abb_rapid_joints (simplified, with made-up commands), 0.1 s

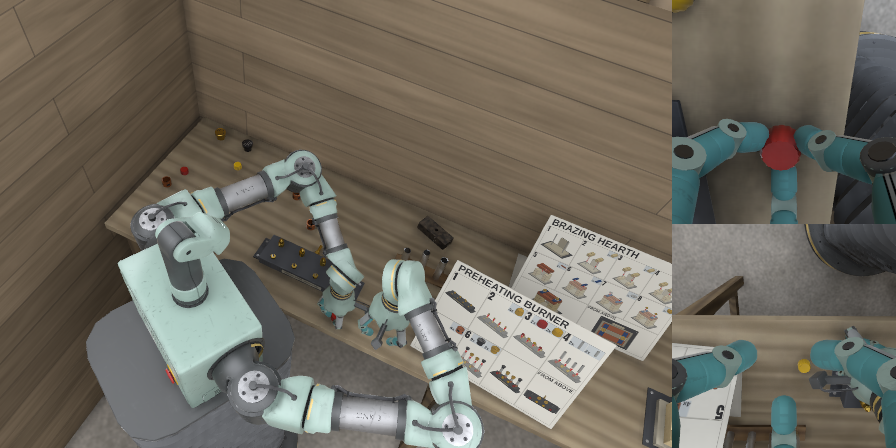R joints 99 50 -75 127 -120 130 123, 375 -219 1112, 0 0 -100, 0 100 0, 41, tips 0 -29 147, 25 14 147, -25 14 147. L joints 94 1 -119 103 -113 72 -39, 392 -48 867, 0 0 -100, -50 -86 0, 20, tips 0 16 146, 17 -10 146, -15 -9 146. Torso joints 404. Base. Camera -100 -503 2232, 40 42 -81, 81 -58 10
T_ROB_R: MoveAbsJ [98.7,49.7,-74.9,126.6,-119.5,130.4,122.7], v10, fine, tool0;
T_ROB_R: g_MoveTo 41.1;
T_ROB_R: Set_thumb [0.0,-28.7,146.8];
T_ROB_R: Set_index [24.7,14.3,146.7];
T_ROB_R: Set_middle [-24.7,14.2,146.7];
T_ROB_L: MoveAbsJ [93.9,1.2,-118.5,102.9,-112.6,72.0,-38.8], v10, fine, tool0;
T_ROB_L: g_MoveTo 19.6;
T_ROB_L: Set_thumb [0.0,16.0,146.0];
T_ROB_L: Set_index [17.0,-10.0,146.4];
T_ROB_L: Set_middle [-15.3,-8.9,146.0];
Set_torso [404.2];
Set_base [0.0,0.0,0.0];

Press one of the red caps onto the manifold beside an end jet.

T_ROB_R: g_MoveTo 41.2;
T_ROB_R: Set_index [24.8,14.5,147.2];
T_ROB_R: Set_middle [-24.9,14.5,147.2];
T_ROB_L: MoveAbsJ [95.3,1.6,-117.6,103.7,-111.6,72.9,-38.6], v60, fine, tool0;
T_ROB_L: g_MoveTo 5.1;
T_ROB_L: Set_thumb [0.0,3.0,139.4];
T_ROB_L: Set_index [-2.7,0.3,135.4];
T_ROB_L: Set_middle [2.1,0.9,136.1];
Set_base [0.0,0.1,0.0];
